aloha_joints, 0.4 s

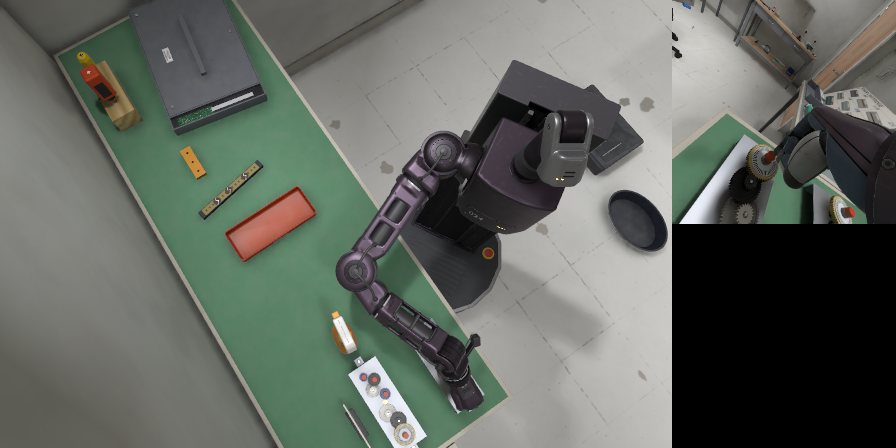R joints 75 16 -90 96 55 -47 32, 485 145 953, 4 13 -99, 53 84 13, 0, tips 18 37 68, 14 41 105, 5 36 63, -8 34 56, -19 32 50. Torso joints 704. Base. Camera 545 -176 2234, -22 -12 -97, -45 89 0
[1.310, 0.271, -1.571, 1.668, 0.964, -0.812, 0.555, 0.00, 0.018, 0.037, 0.068, 0.014, 0.041, 0.105, 0.005, 0.036, 0.063, -0.008, 0.034, 0.056, -0.019, 0.032, 0.050, 0.704, 0.000, 0.000, 0.000]

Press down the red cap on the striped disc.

[1.230, 0.347, -1.545, 1.705, 0.906, -0.647, 0.518, 0.00, 0.018, 0.037, 0.068, 0.014, 0.040, 0.105, 0.005, 0.036, 0.063, -0.008, 0.034, 0.056, -0.019, 0.032, 0.050, 0.704, 0.000, 0.000, 0.000]
